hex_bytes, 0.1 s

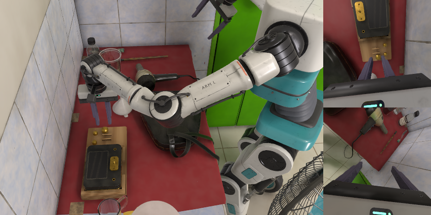R 191 758 1250, -44 86 24, -56 -48 67, 112. L -206 883 793, 1 100 0, -99 1 -12, 32. Base. Camera 982, 1 72 70, 100 -1 0

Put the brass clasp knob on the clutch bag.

8008008008008008002047D37FE80B8057FF7AABFA800800800
